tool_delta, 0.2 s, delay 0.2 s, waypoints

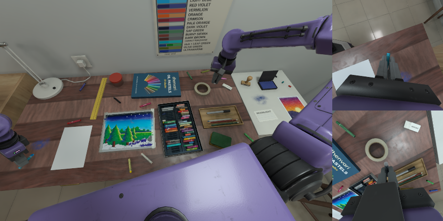R 258 494 456, 0 100 0, 97 0 -26, 9. L -596 553 64, -21 89 -41, -90 -1 44, 9. Base. Head -17 61. Camera 636, 0 87 49, 100 0 0

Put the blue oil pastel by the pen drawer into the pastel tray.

R500500500500499500491 L400396447528501449497 B501500500 E500500
